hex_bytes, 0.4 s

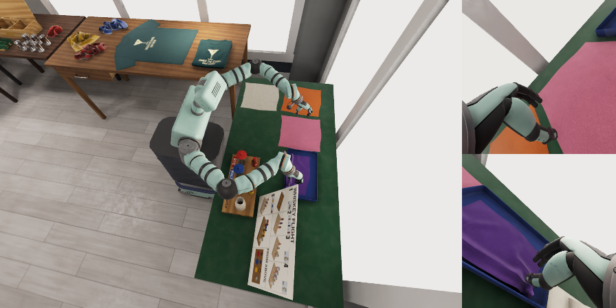R 266 1057 421, -7 100 2, 93 7 -36, 23, tips 12 22 104, 18 57 106, 3 58 105. L 392 1067 865, 5 100 -1, -98 5 21, 53, tips 12 -6 104, 18 -72 106, 3 -72 106. Base. Camera 1129, -5 87 49, 100 6 0

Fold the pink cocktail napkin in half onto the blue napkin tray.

BB48097AD74F7F973E5B47FE7868018008768008008768008007F082C800800800569800800800800800800800800800800800800
